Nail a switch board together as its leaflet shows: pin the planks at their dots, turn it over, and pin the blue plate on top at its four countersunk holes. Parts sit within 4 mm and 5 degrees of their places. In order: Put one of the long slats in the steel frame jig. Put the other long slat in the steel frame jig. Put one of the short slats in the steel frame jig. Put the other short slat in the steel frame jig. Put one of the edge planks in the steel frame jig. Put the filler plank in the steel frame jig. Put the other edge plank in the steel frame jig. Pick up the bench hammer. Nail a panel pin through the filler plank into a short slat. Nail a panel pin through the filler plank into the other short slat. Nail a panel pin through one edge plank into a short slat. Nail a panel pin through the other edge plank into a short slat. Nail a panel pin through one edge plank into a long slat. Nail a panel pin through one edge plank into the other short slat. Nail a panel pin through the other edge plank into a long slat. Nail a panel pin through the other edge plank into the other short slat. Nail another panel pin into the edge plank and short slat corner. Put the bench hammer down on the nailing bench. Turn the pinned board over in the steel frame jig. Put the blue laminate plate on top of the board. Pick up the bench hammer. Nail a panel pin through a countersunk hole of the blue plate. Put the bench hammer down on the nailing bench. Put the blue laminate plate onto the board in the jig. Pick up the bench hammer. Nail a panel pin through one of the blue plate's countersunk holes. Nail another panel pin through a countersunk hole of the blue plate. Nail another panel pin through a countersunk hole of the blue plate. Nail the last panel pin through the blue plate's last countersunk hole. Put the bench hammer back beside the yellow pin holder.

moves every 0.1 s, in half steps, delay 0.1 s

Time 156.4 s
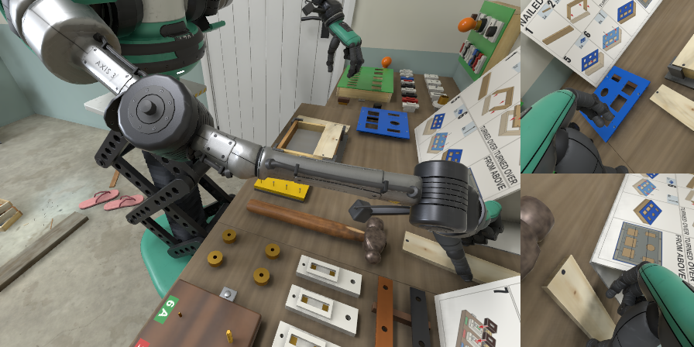C539 R579592308548583471554499584038t515510624i515583626m506544574r490540566l478539559e467539326 L562563458500600500430500572059t515490624i524416626m507417625r490460566l479461559e487507536

R500516500
hold
R498504499
R498504499500500500500i501501499
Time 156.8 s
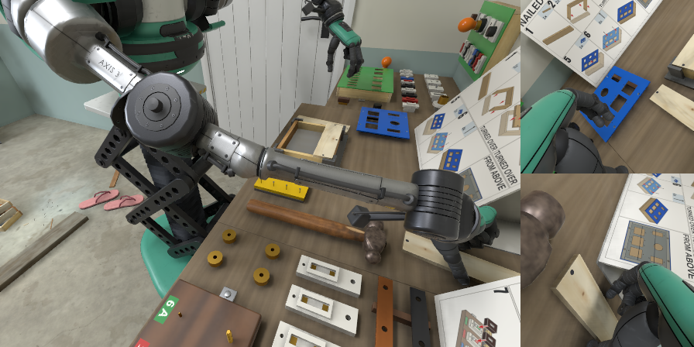C539 R579594308548583470554499584038t514510624i514583626m506544574r490540566l478539559e469539328 L562563458500600500430500572059t515490624i524416626m507417625r490460566l479461559e487507536

Rt502501500
hold
Rt502506500i501494500
Rt501511500i500489501
Rt501504500i500495500
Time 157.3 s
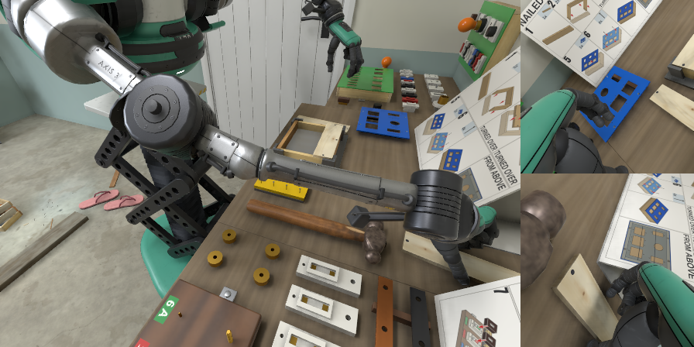C539 R579594308548582470554499584038t514510624i515583625m506544574r490540566l478539559e468540327 L562563458500600500430500572059t515490624i524416626m507417625r490460566l479461559e487507536

Rt502508500i501492500m500500497r500500497l501501498
Rt502508499i502491499
Ri501491499m500500497r500500497l501501497
Rt502508499i501491499m500500497r500500497
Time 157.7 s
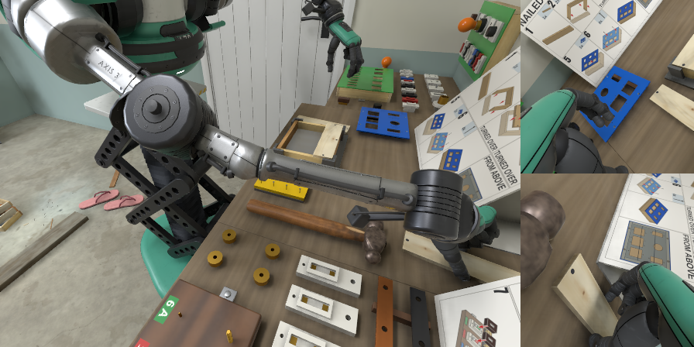C539 R579594308548582470554499584027t514518624i515576625m506544572r490540564l479540558e468540327 L562563458500600500430500572059t515490624i524416626m507417625r490460566l479461559e487507536

Rt501508499m500500497l500500498
Ri501491499m500500497r500500497l500500498
R498502499m500500497l500500498
R496484500m500500497r500501497l500501498
R490460502
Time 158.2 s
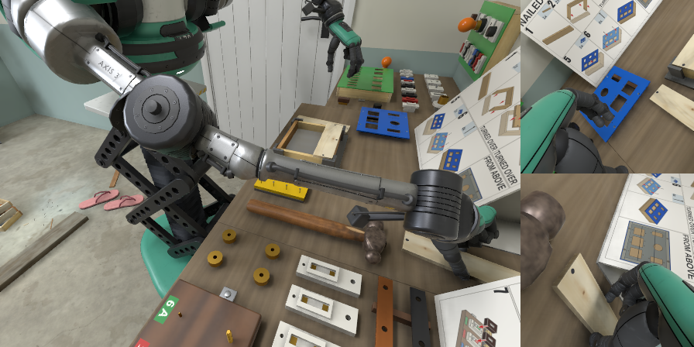C539 R579594308548583470554499584026t514518624i515575625m506544567r490540560l479540554e468540327 L562563458500600500430500572059t515490624i524416626m507417625r490460566l479461559e487507536

R478436510t501509499i501491499m500500497r500501498l500501498
R462428518t500498501i499504501m500500509r500499508l501498506e441510441
R443444532e426514439
R443468536m500498505
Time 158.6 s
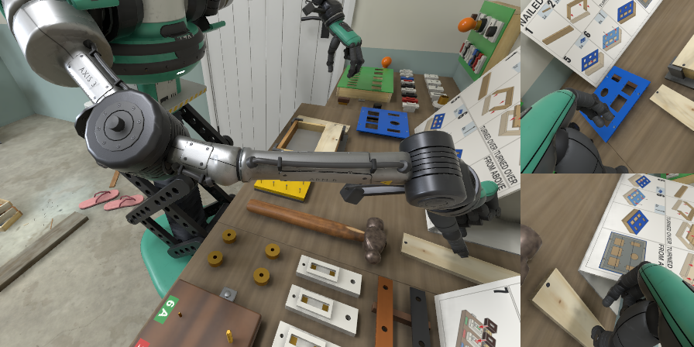C539 R574582310548582470554500584017t515524624i515570625m506543570r490540562l479540556e460542319 L562563458500600500430500572059t515490624i524416626m507417625r490460566l479461559e487507536

R465490524i500501500m500500502l500500502
hold
hold
Rm500501501
